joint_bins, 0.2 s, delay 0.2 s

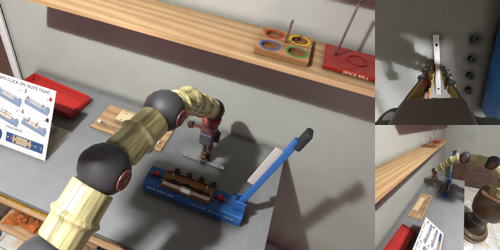R joints 6 58 19 52 0 51 80, 796 -81 28, 0 0 -100, -100 -7 0, 20. Torso joints 258. Base. Camera -121 -322 1081, 69 25 -68, 42 -90 9

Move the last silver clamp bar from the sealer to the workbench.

128 121 127 132 128 132 128 39 128 128 128 128
